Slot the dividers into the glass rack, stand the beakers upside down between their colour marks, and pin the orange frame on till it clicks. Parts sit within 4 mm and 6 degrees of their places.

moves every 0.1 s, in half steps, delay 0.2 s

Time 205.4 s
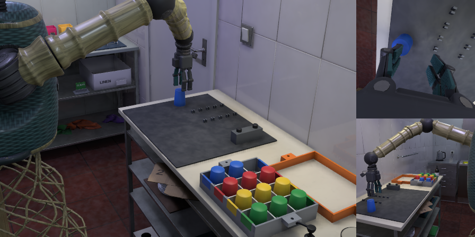C526 R502676714500600499545499411067e477565610

R493500524
R497500512
hold
hold
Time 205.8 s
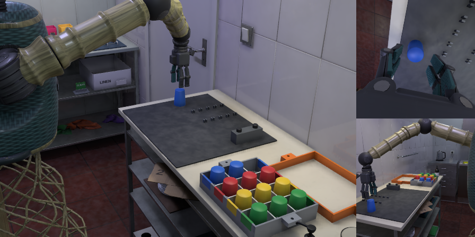C526 R500676720501600500545499411067e474567616

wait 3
R502500498
hold
R500500498
hold
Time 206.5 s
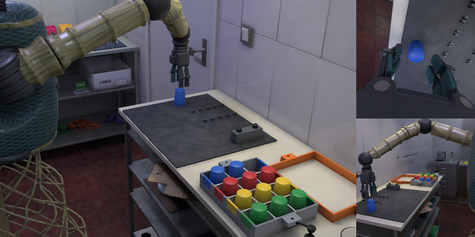C526 R500676720501600500545499411067e474567615

hold
R500518500e506514498
R500534498e510526502
R500544498
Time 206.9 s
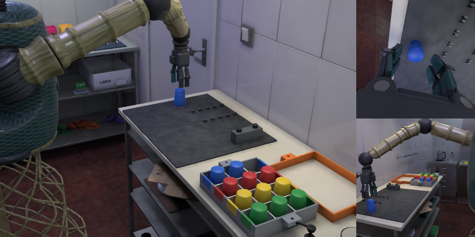C526 R500677720501600500545500411067e475568615

R500542500
R498532500
R498520500
R500510500
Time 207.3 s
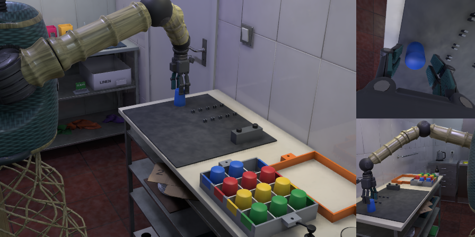C526 R500686720501600500545499411067e476573617

hold
hold
R498498500500500500476
hold
